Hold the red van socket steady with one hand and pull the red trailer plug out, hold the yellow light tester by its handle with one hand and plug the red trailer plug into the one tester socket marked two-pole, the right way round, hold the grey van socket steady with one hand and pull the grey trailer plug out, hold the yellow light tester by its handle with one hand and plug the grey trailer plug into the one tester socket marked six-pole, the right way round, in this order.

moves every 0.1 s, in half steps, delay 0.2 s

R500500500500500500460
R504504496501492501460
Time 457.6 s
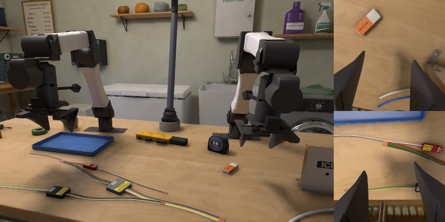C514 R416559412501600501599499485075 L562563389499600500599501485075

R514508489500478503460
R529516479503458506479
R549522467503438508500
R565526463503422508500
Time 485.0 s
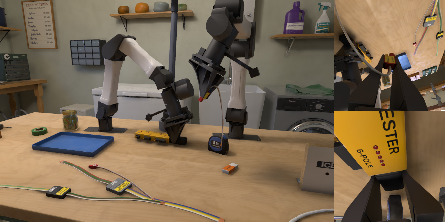C514 R510583455538592490536495593036 L524526405448586496433457439017

R524464487457438489500
R522470486455440486500
R514480489450442485500
R511486489449446484500 L497490503
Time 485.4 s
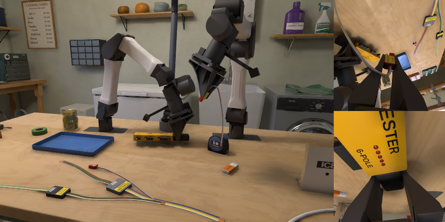C514 R512579454543590490500511599036 L524526405448586496433457439017

R511486489447450479500 L476506499504502501500
R517486486446452472500 L450526493513500498500
R521488484446456467500 L419548494520500494500
R522488483447458462500 L400562500524502490500
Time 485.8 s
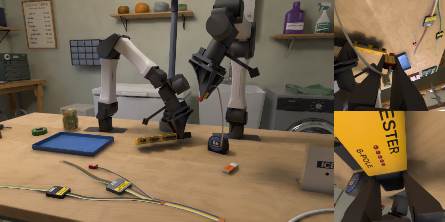C514 R514579453553583483471537588036 L524526406448586496433457439017

R518482487447460459500 L393568510527502487500
R510480493452464461500 L396570518525502486500
R489508506466472475500 L405572525522502486500
R469538514483480492500 L417576530520502486500
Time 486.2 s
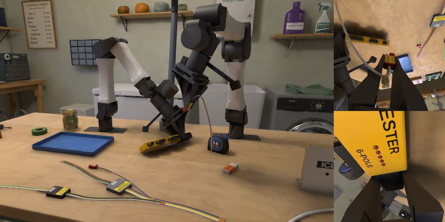C514 R516580451571567477460565565036 L509536406452588508431468435017

R454568522497486506500 L434578533515500487500
R444590526507492518500 L451578533511500489500
R442596525514498525500 L465566530506500494500
R442596525 L478556528503500497500
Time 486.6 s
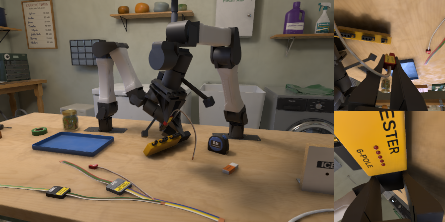C514 R515580452583551478462580546036 L494548411459589519429481433017

L487540521
hold
hold
hold
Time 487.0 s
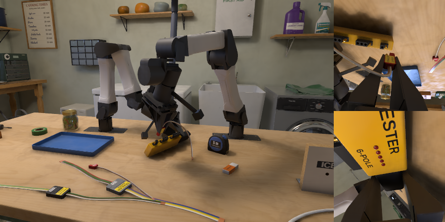C514 R515580452585547477465584542036 L489557415461590521428485432017

L497498509501500504500
L493502516503500506500
L492506520504500507500
L492506520
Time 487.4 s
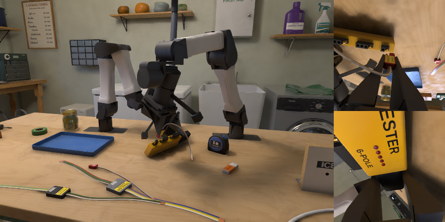C514 R515580452585547477465584542036 L489558416461589522428485432017

L496502516503498506500
hold
L497494509
hold
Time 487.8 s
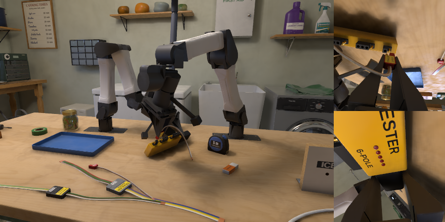C514 R515580452585547477465584542036 L488560418459588523428485432017

L496494507
L494506511
L493520516501502501500
L490526521
L488522524503502500500
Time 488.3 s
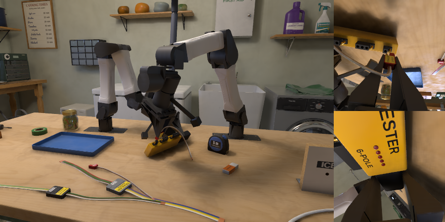C514 R515580452585547477465584542036 L488562419459588524429485431017

R444592526522500535500 L489522531508502500500
R448590527520498534500 L492526543516506498500
L493528544
L493526544516506498500
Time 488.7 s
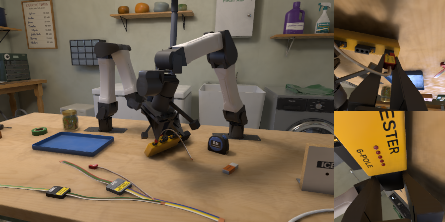C514 R515580452585547477465584542036 L487564420459588524429486431017

hold
L495528542
L492526543
L481516543516510504500
L468506544514512511500
L461502546516512515500
L454500547516514518500
L450496549516514521500
L450496549
L472512546517512508500
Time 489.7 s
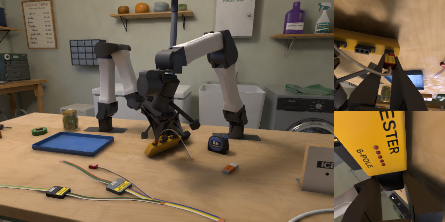C514 R515580452585547477465584542036 L486564420458588523429485431017

R451590527 L503526540517506494500
R451590527520496534500 L507528538515506493500
hold
hold
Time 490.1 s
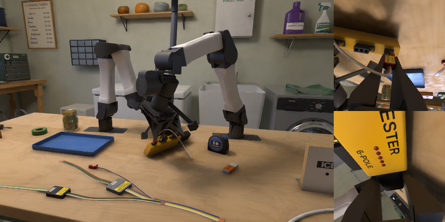C514 R515580452585547477466584543036 L485565421457587525429485432017

R437614542527494544500 L506548562525510488500
R426632553533490549500 L508568589537514483500
R430628554532488548500 L511584612548514477500
R440618553530486544500 L515594624556514474500
R444614549534492539500 L500590606546514481500
R445610547537496536500 L484584585537512488500
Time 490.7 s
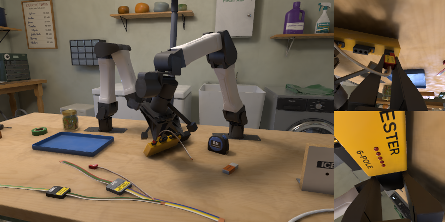C514 R515580452585547478465583543036 L485566423457586527428486432017

R445610547537496536500 L484582579534512491500
L488584586537512488500
R444614551532490542500 L507590607548512480500
R441618554527484546500 L528598631558514470500
R438622560523480551500 L551600654569514458500
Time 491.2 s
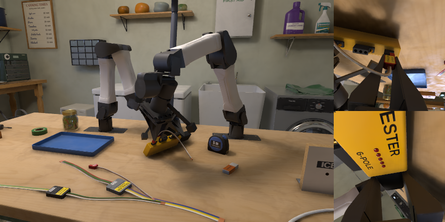C514 R516580452586546478466583544036 L484566423457586527427485433017

R437624561520476554500 L568598670576514451500
R434624559519476555500 L574598670577512447500
R435624557519478552500 L569596663574510450500
R435620552522484549500 L552594641563508458500
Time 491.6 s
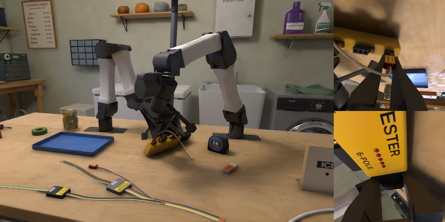C514 R516580452586547479466583543036 L484566424458586530426487434017

R437614547527488546500 L531590617551506468500
R440612544532494542500 L508584595539506480500
R444608546536498538500 L487580576531504488500
R445608544536498538500 L484580577531506491500
R444608543 L489582582534506488500
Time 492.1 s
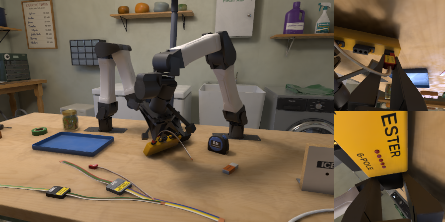C514 R516580452586546479466583544036 L484566424458586530426486434017

R442612550532492542500 L509588605545508480500
R440616553527486546500 L532594630556510468500
R435620554520482551500 L554598651566510458500
R433622557517478554500 L569598666574512450500
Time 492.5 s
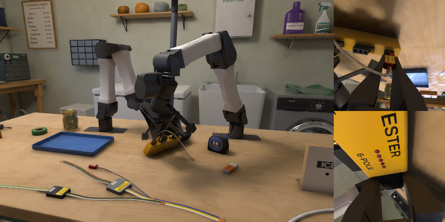C514 R516580452586546479466583544036 L484566424457585529426486434017

R431622556517478554500 L572596666574510447500
R433622554 L571596659572510450500
R435618552522484549500 L554594639562508457500
R437614550524488546500 L537592620552508467500
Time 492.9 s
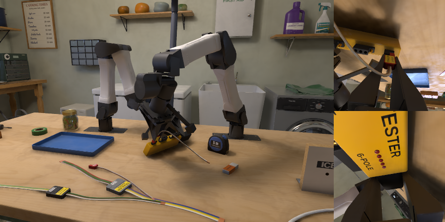C514 R516580453586547479465583543036 L484567425458585532425488435017

R437616547527488546500 L532590616551508468500
L531590617552508470500
R438616552
hold
R438614549527490546500 L528592617551508471500
R441610543529494542500 L507594607544510478500
R444604534530500538500 L485596598535512487500
R445604536531500536500 L484598596535512487500
R447604537530498538500 L490598602539514485500
R442608542526492542500 L511604620549514475500
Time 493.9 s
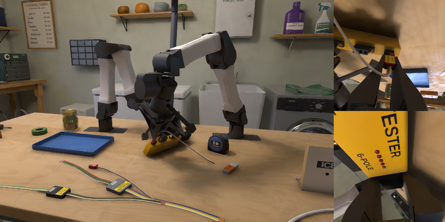C514 R516580452586546479466583544036 L483566424457586529426486434017

R441612546522486546500 L531608643559514465500
R437618550517480551500 L555608664570514454500
R434622553513476555500 L572606678577516447500
R434622553 L577604679579514446500
L575604672576512446500
R434616544517484551500 L557606651565512454500
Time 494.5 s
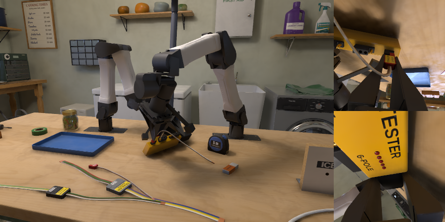C514 R516580453586546479466583544036 L483567426458585532424487436017

R434614542520488548500 L538608633556510463500
R437614544522488546500 L532606630555510464500
R437614544 L531606631
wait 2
R441608540526494542500 L508604614545512477500
R445604536527498538500 L487600599537514486500
R445604536 L481600596535514487500
L490602602541512484500
R442608542522490544500 L511608620551512474500
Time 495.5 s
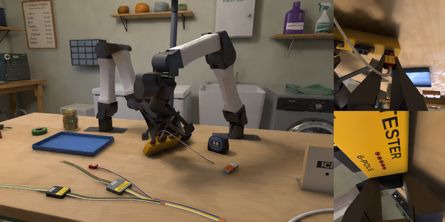C514 R516580452586546479467583545036 L482567425458585530424485436017

R438614546517486548500 L532614641560514464500
R435618549513480552500 L555616664570514454500
R431622550510476555500 L572614678577514444500
R431624550509476556500 L577612679579514443500
R431622550510476555500 L574612673574512444500
R434618544515482551500 L555612652565510454500
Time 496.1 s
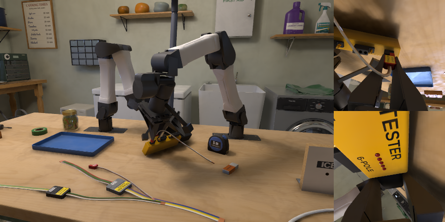C514 R516580452586546479467583545036 L482567426459585532423486438017

R437614542517486548500 L538612633556510463500
R438614543517486548500 L532610630555510464500
L531610631556510466500
R438614543517486548500
hold
R438614540519488546500 L527610630555510467500
R441608537522492544500 L504606613546512476500
R444604534526496539500 L483602598538512487500
R445602533526498539500 L481602596538512487500
R444604534 L485604603541514484500
R442608539522492544500 L504610624549514475500
R438614543517486548500 L527614647559516465500
R434618547513480552500 L553616666569516453500
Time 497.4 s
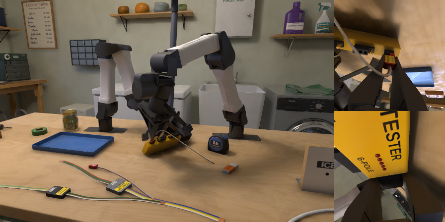C514 R516580452586545479468583546036 L481567425459586531423485438017

R431622550509476556500 L570614680576516446500
R431622550509476556500 L574614679576514443500
L572614675573514446500
R433616543513482552500 L555612655565512454500
R437612539517486548500 L538612638556512463500
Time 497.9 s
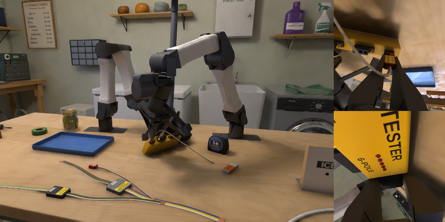C514 R516580452587546479467583545036 L482567426460586533422487439017

R438612540517488548500 L535610635556512466500
L534610637556512466500
L532610638556512466500
R437612539
R435614540 L531606634555512467500
R427624546520490554500 L521584610542512474500
R420630547522492555500 L509558582528510483500
R430614532517496548500 L505534547511508489500
R441596518512500542500 L503516520501504493500
R444592518510500541500 L503512514501502496500
hold
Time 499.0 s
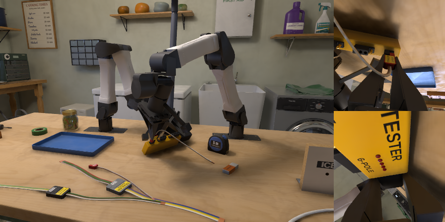C514 R516580452586546479468583546036 L482566425460587530422485440017

L499514518
L499514518506502497500
hold
R442596522513498541500 L500520525507504496500
R431612533519494549500 L509552562527508487500
R421628549523490554500 L522586603545512477500
R427622549522488552500 L534612634560512467500
R435612543520488548500 L540630651568514460500
R441604537523494542500 L520628631558512470500
R444598534527498538500 L501616605545510480500
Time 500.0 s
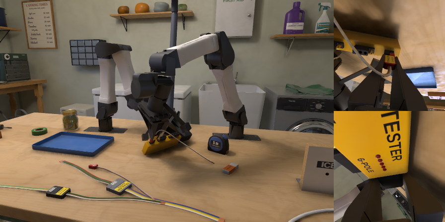C514 R516580452586546479467583546036 L481567426460586531421485440017

R444598532529500536500 L497612598541512484500
R445598536527498538500 L502612606544514481500
R441604540522492544500 L524616627555514470500
R437612544517484548500 L552622652567516457500
R433620549513478555500 L581622677579516443500
R427626554509472559500 L604616694587516431500
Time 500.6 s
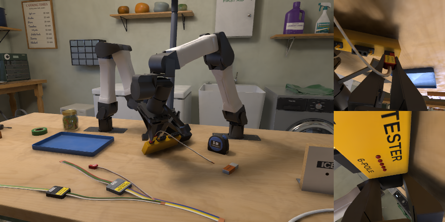C514 R516580452587546479468583546036 L481568427460586532422487439017

R427628554 L609612697587514428500
R427624552 L606610688583512430500
R430618546512482554500 L585612665572510441500
R434612542516486549500 L562612642562510454500
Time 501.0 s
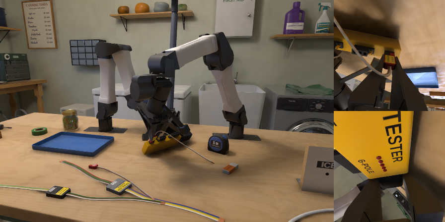C514 R516580453586546480467582546036 L481569429462585536420489441017

R434612542517488548500 L556614639559510457500
L555618641
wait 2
R424622543520490554500 L535592616545510468500
R416626540520494556500 L519568586529510479500
R425610530516496549500 L509540548513508487500
R429600520515500545500 L502514513500504494500
R399638538532506559500 L503496491491500497500
R363680556550510574500 L503482477486498500500
R356686561553512577500 L503480475484496502500
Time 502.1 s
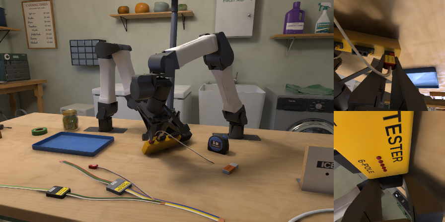C514 R516580452586546479468583546036 L481567426461587531420485441017

R362676555549512573500 L500484480489498503500
R398636532529506559500 L496498501499500501500
R434596511510500544500 L495512523506504500500
R441588506507500541500 L496516524507502499500
R439590508507498541500
hold
L500516523
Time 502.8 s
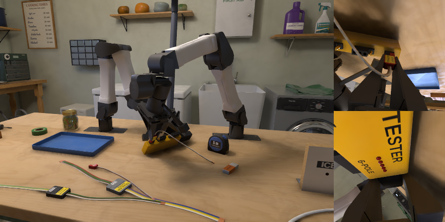C514 R516580452587546479468583546036 L482567426462588529420485442017

hold
L499516524508504497520
hold
hold
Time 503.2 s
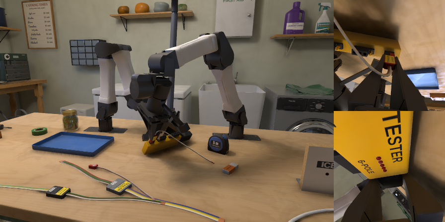C514 R516580452587545480468583546036 L482567426461588529421484441017

R441590509
hold
hold
hold
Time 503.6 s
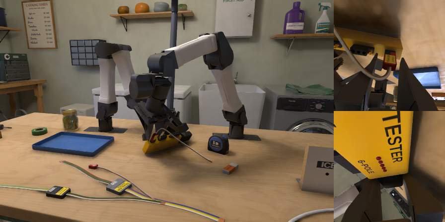C514 R516580452587546480465583543036 L481567427462587530420485442037

hold
L506496497504502499500
L511472480503502500500
R439590508516508538500 L512430459497502506500
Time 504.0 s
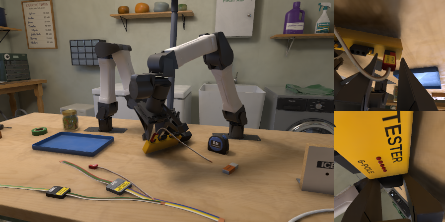C514 R516580452586546481465583542036 L481567427462587530420485442037

R446584506516508535500 L514390438489500514500
R477554497516504527500 L515372422482498521500
R507526487519500518500 L518368416476498527500
R514524486526500522500 L522366415472498531500
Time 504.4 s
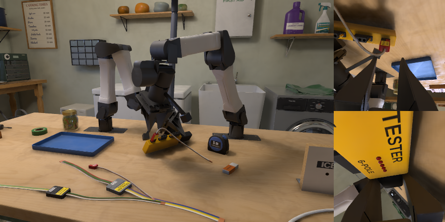C514 R516580452586546481465583542036 L484557421460587528420481443037

R510530490530500527500 L527360415466500534500
R503532494533500532500 L536352418461500534500
R494534500534500534500 L543348422459498533500
R486532503536502535500 L549352433459498530500
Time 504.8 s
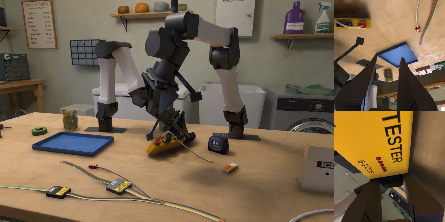C514 R520580449583554487459575551036 L487534404444582513426458447037

R482530504539502535500 L549362444461498526500
R479530507540502536500 L542386463468500519500
R479528510540502536500 L532412476475500514500
R477526512540504539500 L521442490
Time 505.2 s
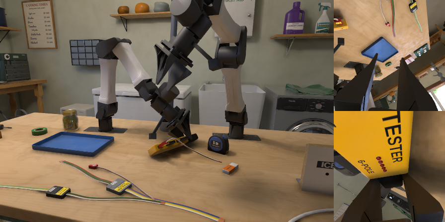C514 R521581448575566498449559563036 L495512392432573494435436459037

R479526510540504539500 L513470498493500504500
R480526509541504538500
R482526507541502538500
R479524507543502539500 L504492501
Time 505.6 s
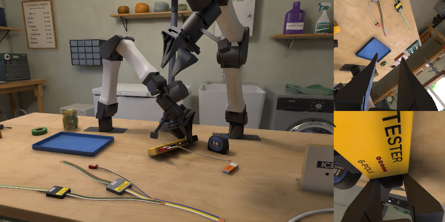C514 R521582448563577511442537572036 L497504389429569488438430464037

R477522509541504538500
R476520510540504534500
R477516509533504529500
R482514507523504522500
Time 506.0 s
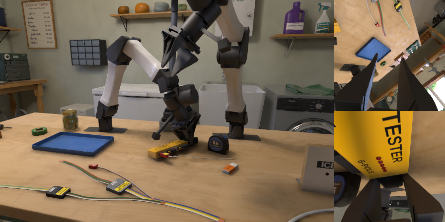C514 R521583448550582528438511578036 L498504389429569488438430464037

hold
hold
hold
R490510499504502507525
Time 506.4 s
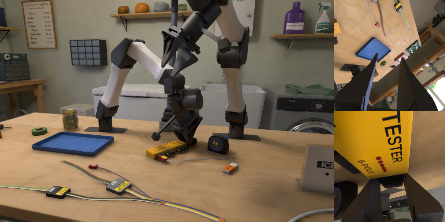C514 R519584449543582537438497579036 L498504389429569488438430464037

hold
R491508497503502506500
R504512484
hold
